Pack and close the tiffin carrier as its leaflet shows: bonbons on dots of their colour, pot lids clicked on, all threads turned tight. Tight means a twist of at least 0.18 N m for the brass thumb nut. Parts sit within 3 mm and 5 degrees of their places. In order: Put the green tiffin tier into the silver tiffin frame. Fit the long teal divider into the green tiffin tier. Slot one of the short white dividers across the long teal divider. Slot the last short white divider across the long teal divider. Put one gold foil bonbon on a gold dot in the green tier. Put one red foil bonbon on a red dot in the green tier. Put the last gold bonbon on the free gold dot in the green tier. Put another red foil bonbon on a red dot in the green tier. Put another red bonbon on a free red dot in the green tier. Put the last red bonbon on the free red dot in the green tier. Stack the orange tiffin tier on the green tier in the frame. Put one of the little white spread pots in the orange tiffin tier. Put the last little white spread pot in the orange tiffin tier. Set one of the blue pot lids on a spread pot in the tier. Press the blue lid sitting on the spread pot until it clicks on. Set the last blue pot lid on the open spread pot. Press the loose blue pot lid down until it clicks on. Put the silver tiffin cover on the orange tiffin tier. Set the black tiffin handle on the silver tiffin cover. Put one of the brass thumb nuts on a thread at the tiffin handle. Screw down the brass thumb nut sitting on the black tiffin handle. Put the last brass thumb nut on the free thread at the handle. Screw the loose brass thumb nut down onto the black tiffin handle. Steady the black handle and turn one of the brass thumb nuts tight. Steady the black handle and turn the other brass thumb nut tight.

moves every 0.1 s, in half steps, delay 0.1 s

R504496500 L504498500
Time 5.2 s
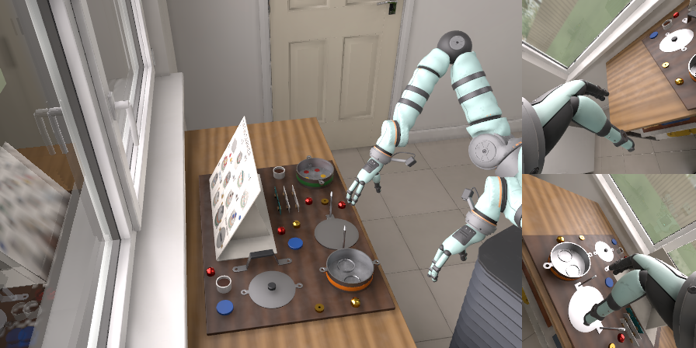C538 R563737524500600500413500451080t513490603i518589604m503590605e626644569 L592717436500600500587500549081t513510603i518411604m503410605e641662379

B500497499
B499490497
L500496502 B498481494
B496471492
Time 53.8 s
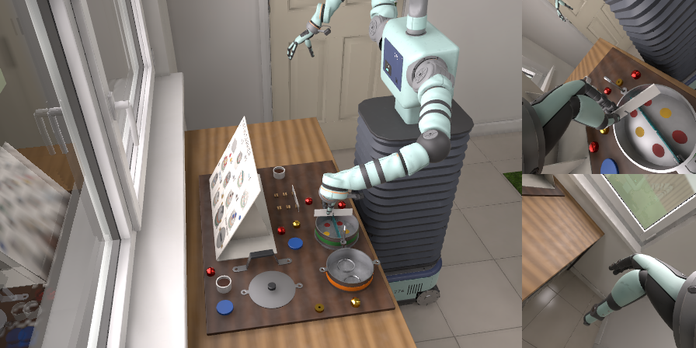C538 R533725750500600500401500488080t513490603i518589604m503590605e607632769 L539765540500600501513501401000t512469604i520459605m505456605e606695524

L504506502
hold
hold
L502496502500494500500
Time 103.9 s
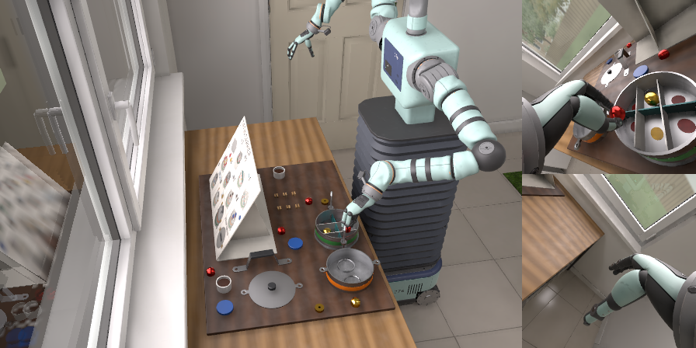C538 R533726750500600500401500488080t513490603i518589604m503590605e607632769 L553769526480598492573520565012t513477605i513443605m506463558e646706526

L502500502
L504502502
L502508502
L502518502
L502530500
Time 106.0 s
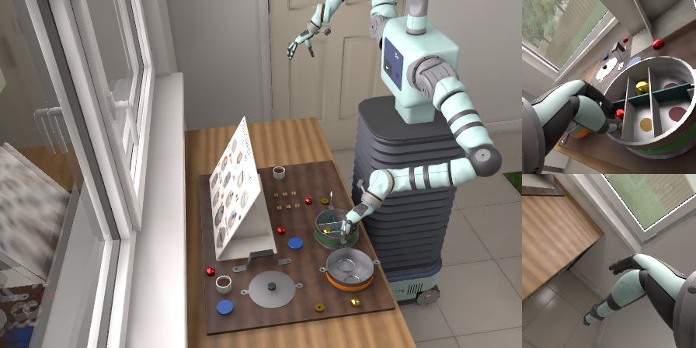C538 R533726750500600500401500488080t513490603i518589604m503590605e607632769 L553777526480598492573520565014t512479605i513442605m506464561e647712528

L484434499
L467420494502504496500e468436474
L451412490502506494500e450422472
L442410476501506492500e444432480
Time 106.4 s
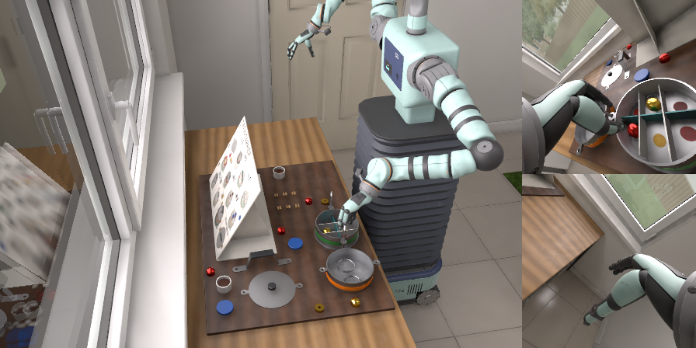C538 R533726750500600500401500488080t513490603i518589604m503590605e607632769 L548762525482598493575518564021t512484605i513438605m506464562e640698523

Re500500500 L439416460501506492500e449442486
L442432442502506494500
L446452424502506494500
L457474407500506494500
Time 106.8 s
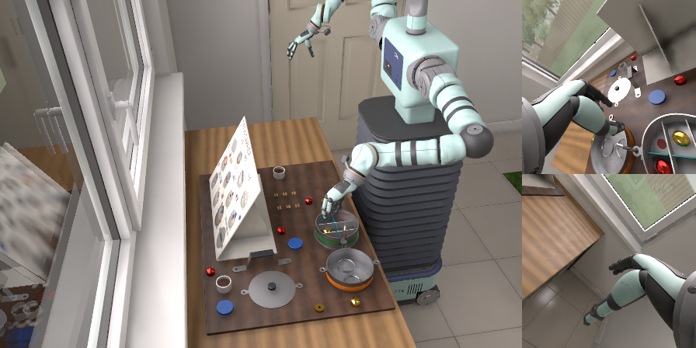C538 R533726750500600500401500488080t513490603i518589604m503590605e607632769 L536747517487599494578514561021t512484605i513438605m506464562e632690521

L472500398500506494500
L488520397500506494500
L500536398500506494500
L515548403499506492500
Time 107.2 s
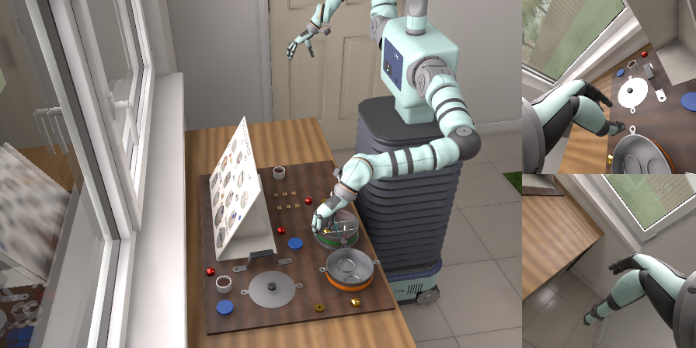C538 R533726750500600500401500488080t513490603i518589604m503590605e607632769 L529746496492600496581509557021t512484605i513438605m506464562e624692521

L527558410499506492500
L540564419497506492500
L551566428497506492500
L564566443499506492500
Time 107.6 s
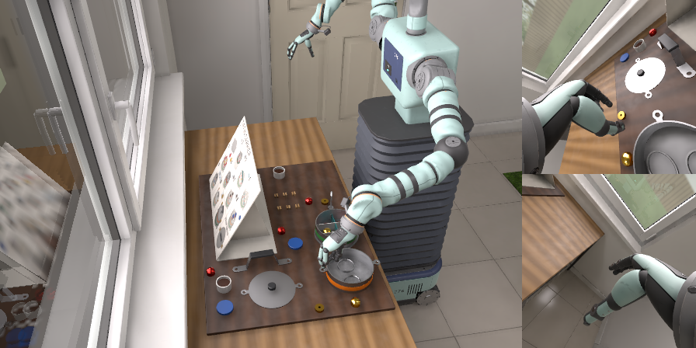C538 R533726750500600500401500488080t513490603i518589604m503590605e607632769 L534760474498600496585503553021t512484605i513438605m506464562e617703524

L575564458499506492500
L564556475498504494500
L541544489498502496500
L520526499
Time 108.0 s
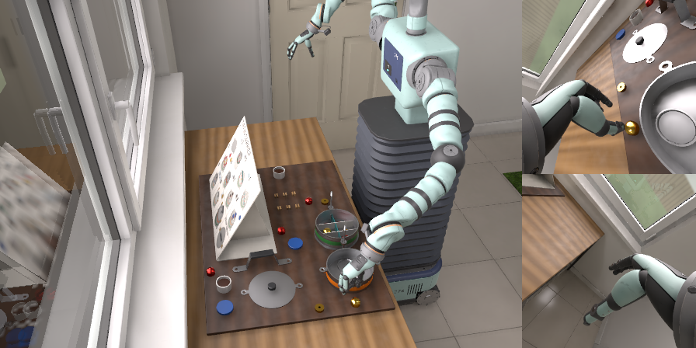C538 R533725750500600500401500488080t513490603i518589604m503590605e607632769 L547772466502600496587500549021t512484605i513438605m506464562e619708525

L508508501
hold
hold
hold
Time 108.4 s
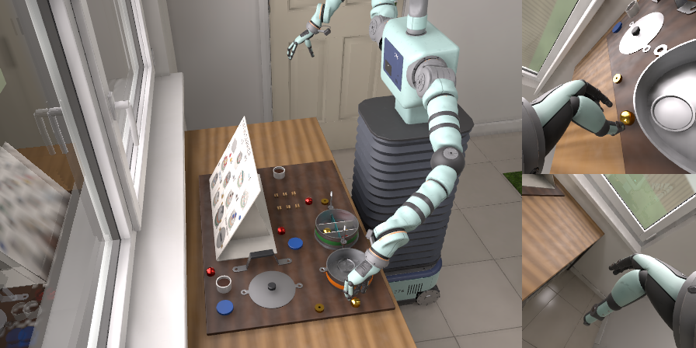C538 R533726750500600500401500488080t513490603i518589604m503590605e607632769 L549776465503600496587499549021t512484605i513438605m506464562e619710525

hold
hold
L502496504
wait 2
L502510502
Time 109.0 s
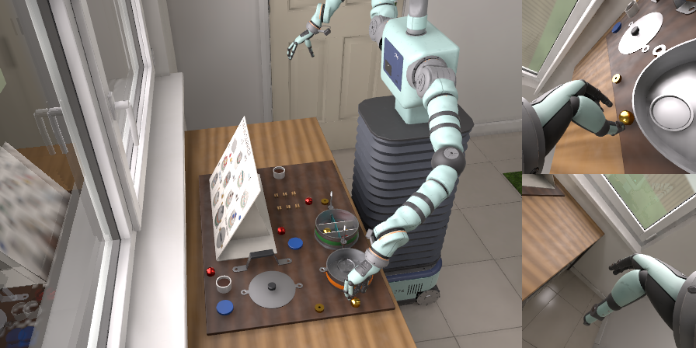C538 R533726750500600500401500488080t513490603i518589604m503590605e607632769 L549776466503600496587499549021t512484605i513438605m506464562e619710525

L502524502
L502530502500502502500
L502526502
L502514502500500500500
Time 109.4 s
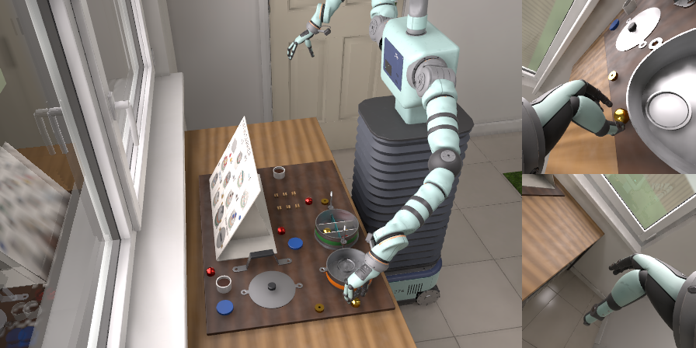C538 R533726750500600500401500488080t513490603i518589604m503590605e607632769 L549780466503600496587500549021t512484605i513438605m506464562e617713527

L502502502
hold
Lt500495500i500503500
Lt500493500i500505500
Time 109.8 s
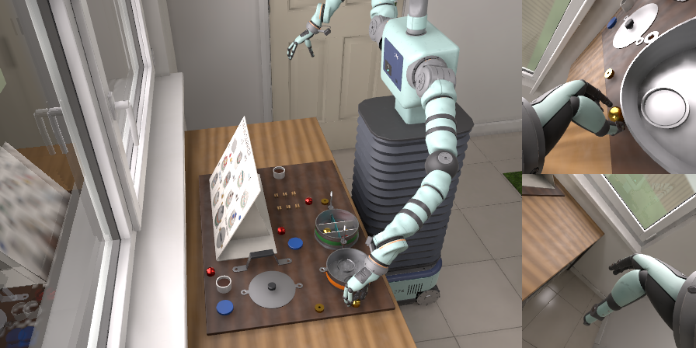C538 R533725750500600500401500488080t513490603i518589604m503590605e607632769 L549783466503600496587500549020t512484605i513438605m506464562e616715528

Li500505500
Lt500494500i500506500
Lt500495500i500506500
Lt501497499i501504499
L502494502t501496499i501504499m500500498
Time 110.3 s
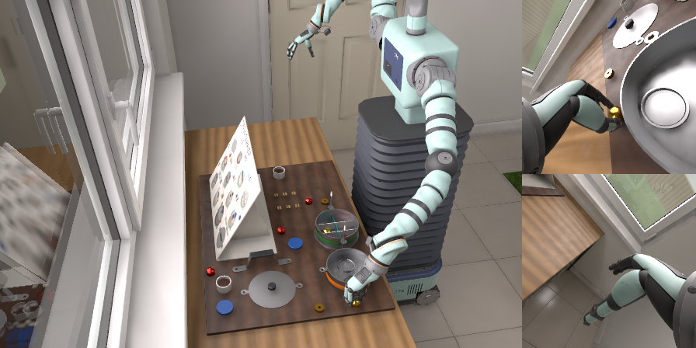C538 R533726750500600500401500488080t513490603i518589604m503590605e607632769 L549783466503600496587500549012t512478605i512443606m506464562e616715528

L502478502
L502458502t500494499i500505499m500500497
L501432508500498500500
L501414518
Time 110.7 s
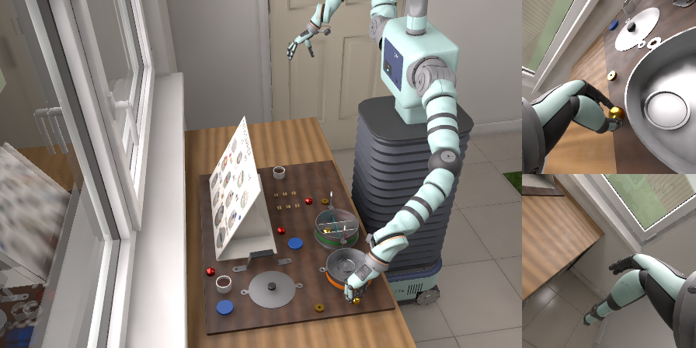C538 R533725750500600500401500488080t513490603i518589604m503590605e607632769 L549777466503600496587500549012t513478605i513443605m506463559e621709525

L505410538500496500500
L504412560500496500500i501506499m500500499
L506422578500496500500
L504436588
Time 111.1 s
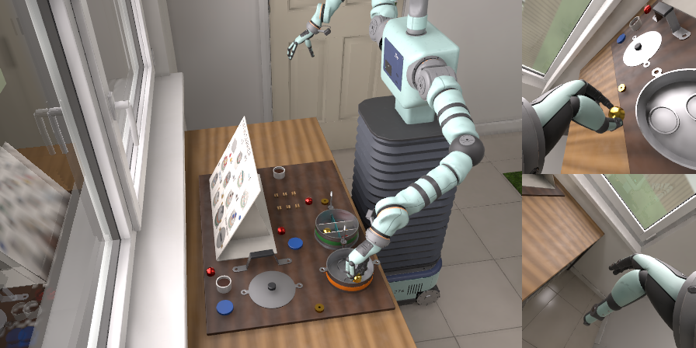C538 R533725750500600500401500488080t513490603i518589604m503590605e607632769 L550761473503600495586500551011t513477605i512443606m506463559e630696522

L505452598502496500500
L506464604502496498500
L506476606502496498500
L504488610e495452510
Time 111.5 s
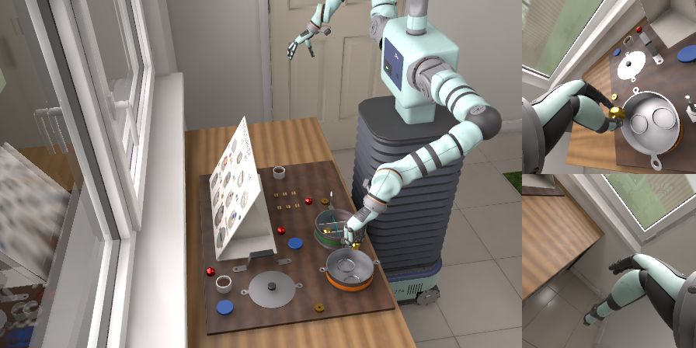C538 R533726750500600500401500488080t513490603i518589604m503590605e607632769 L551750493504600494584500554011t513477605i513444606m506463558e634673522

L504498610502498500500
L508506604500496500500e516532493
L508520602500496500500e507560489
L505534596500496500500e503588488
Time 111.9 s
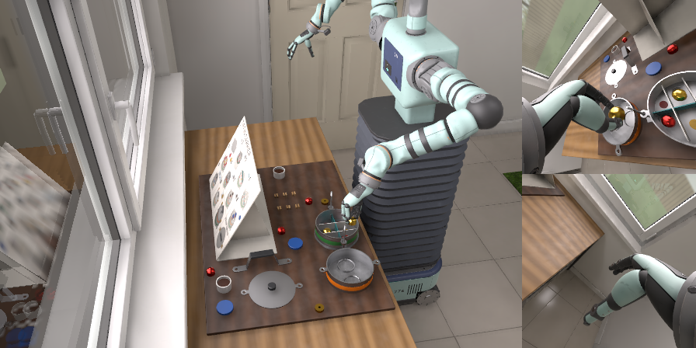C538 R533726750500600500401500488080t513490603i518589604m503590605e607632769 L553750517505600494583499556011t513477605i513444606m506463558e635670523

L504554582
L501566566502498500500
L501566540
L501552518500498500500
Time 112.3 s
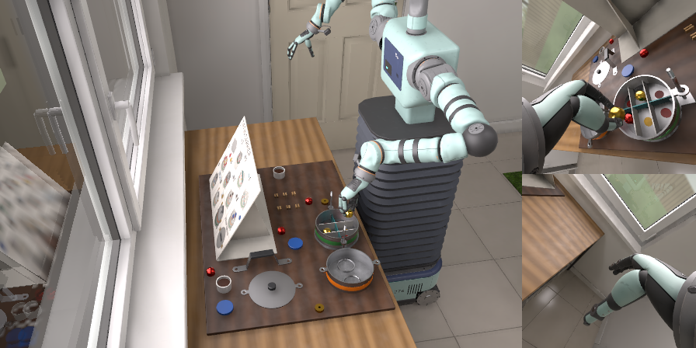C538 R533726750500600500401500488080t513490603i518589604m503590605e607632769 L553762535505600494581499558011t513477605i513444606m506463558e635693521

L502528506
hold
L504498500
hold
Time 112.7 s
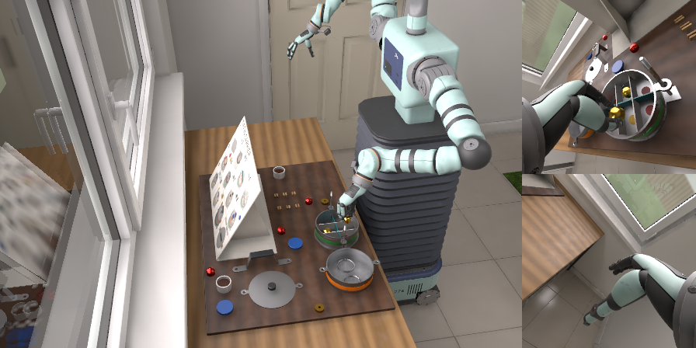C538 R533726750500600500401500488080t513490603i518589604m503590605e607632769 L553769537505600494581499559011t513477605i513444606m506463558e635702523

hold
hold
L500498498
L502498496
hold
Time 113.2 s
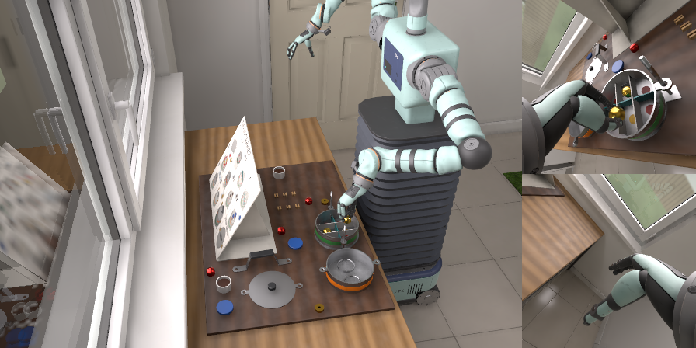C538 R533726750500600500401500488080t513490603i518589604m503590605e607632769 L553769537505600494581499559011t513477605i513444606m506463558e635701523

hold
hold
L500508502
L498520502
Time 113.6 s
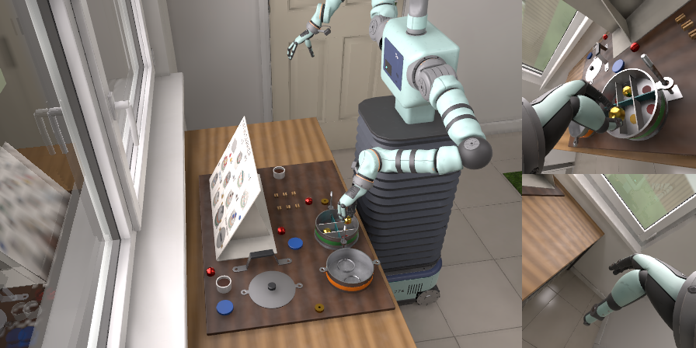C538 R533726750500600500401500488080t513490603i518589604m503590605e607632769 L554770537505600494581499559011t513477605i513444606m506463558e635701523

L500534502
L502540500
L502536500
L502524500t500496499i501504499
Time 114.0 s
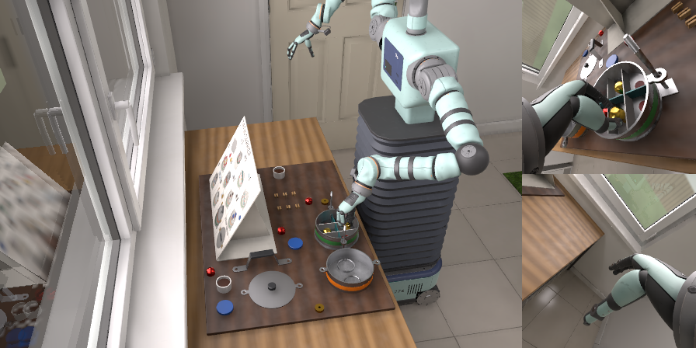C538 R533726750500600500401500488080t513490603i518589604m503590605e607632769 L553778537505600494581499559011t513477605i513444606m506463558e635708525

L502510502t500499500i500501500
L502500500t500501500i500499500
Lt500501500i500499500
Lt500502500i500498500
